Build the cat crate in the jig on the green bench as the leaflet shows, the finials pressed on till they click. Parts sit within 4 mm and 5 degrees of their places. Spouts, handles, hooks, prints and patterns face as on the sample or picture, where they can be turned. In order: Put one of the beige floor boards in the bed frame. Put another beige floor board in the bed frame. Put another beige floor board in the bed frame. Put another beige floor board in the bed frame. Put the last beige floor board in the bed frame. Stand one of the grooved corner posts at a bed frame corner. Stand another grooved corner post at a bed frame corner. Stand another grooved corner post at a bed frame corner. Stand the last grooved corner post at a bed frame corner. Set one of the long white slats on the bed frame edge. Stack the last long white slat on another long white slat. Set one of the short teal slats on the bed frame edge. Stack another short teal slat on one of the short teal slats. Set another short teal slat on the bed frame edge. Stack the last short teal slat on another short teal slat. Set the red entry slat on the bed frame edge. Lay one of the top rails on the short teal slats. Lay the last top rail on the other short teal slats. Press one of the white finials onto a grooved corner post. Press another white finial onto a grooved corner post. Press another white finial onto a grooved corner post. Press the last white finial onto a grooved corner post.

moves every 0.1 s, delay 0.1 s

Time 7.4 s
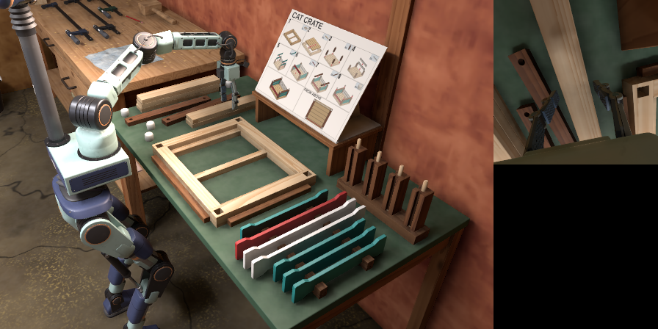C536 R483739696502600499556498417080e406662654

R500500500500500500460
R500500500500500500460
R500500500500500500490
R500497499500499500490
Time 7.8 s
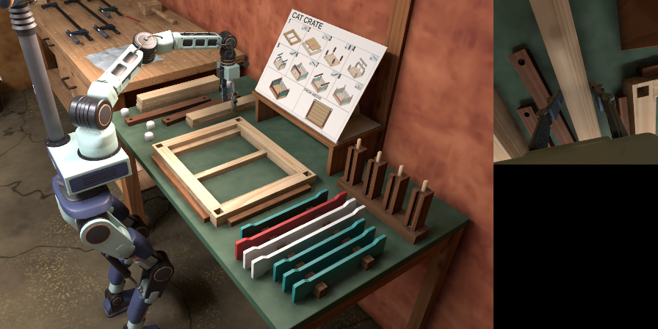C536 R483739696502600499556498417063e406662654

R500489498500499500490
R497477488500495500500
R492465473500489500500
R489462458500483500500
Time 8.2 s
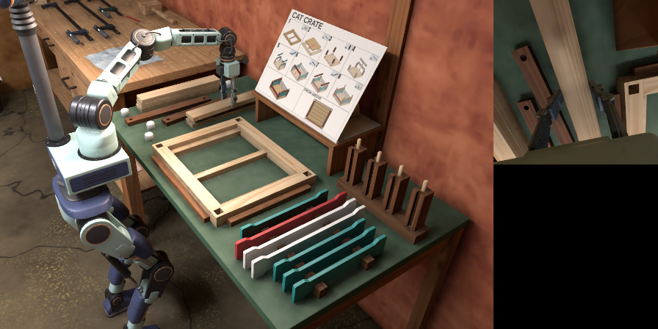C536 R482732692502600499561498421063e404658654

R489469446499478500500
R492481440499475500500
R496492438499473501500
R502498439498473501500
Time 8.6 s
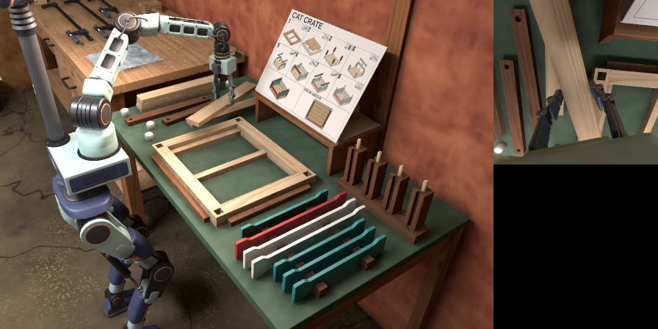C536 R478721669502600501584499446063e394641649

R507500441498473500500
R512499444499474500500
R517499445499474500500
R524499446499474499500
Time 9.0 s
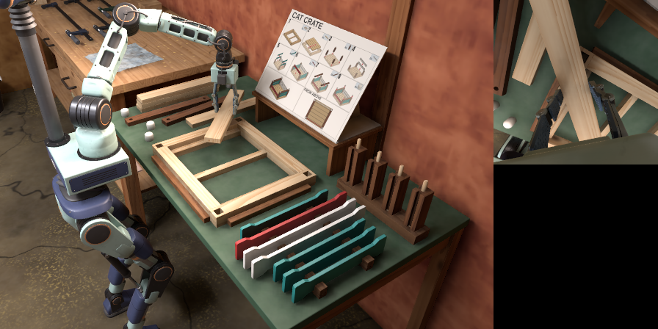C536 R482721643501600500599499483063e396631641

R528499448499473499500
R533499451499473500500
R539500452500473500500
R541503456500475499500e541513482
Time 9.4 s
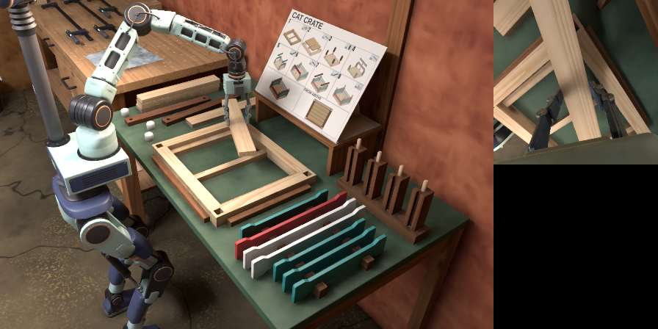C536 R496721621501600499597500524063e410627631

R542507459500477499500e540524489
R535514470500482499500e534527494
R524521481500489499500e524528501
R512521491499494499500e513524508
